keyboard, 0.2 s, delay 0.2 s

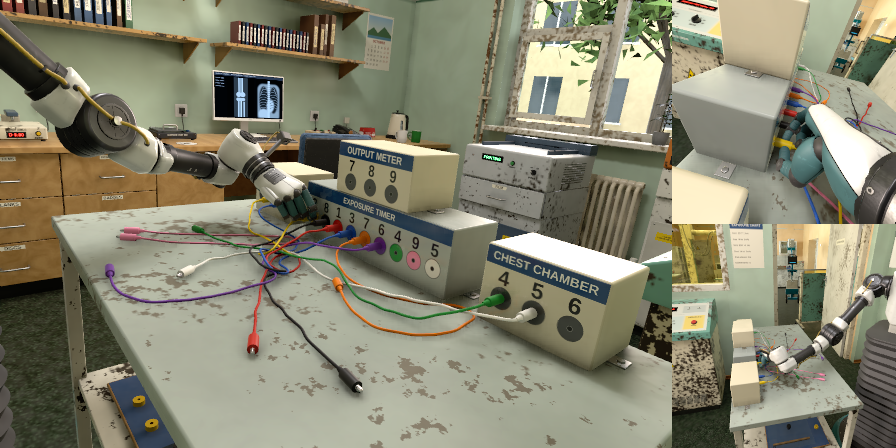R -38 273 961, 50 86 9, 53 -23 -81, 1, tips 15 36 106, 18 59 109, 7 45 62, -10 43 56, -22 42 51. Base. Camera 1109, 2 27 96, 100 -8 0

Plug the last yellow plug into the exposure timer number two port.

> z12 thumb 1 -4 0 index -1 5 -1 middle 0 -2 6 ring 0 -2 4 little 0 -2 3
